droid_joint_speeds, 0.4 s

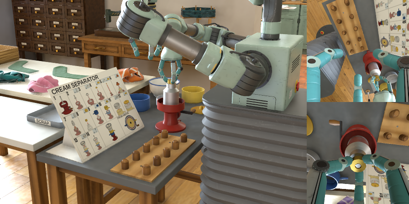R joints 90 35 -74 108 -134 133 139, 468 -152 217, 0 0 -100, 40 92 0, 25, tips 0 -20 145, 20 7 145, -16 13 145. L joints 120 28 -85 97 -109 131 38, 437 109 382, 0 0 -100, 98 19 0, 67, tips 0 42 146, 36 -21 146, -36 -21 147. Torso joints 274. Base. Camera -263 1374 675, 45 -84 -32, -88 -47 0

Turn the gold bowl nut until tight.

[-0.03, -0.01, 0.04, -0.01, -0.06, 0.05, 0.25, 0.93, 0.000, 0.000, 0.000, -0.001, 0.007, 0.000, -0.003, -0.006, 0.000, 0.00, 0.00, 0.00, -0.01, 0.00, 0.00, 0.00, 0.52, 0.000, 0.000, 0.000, 0.000, 0.000, 0.000, 0.000, 0.000, 0.000, 0.000, 0.000, 0.000, 0.000]
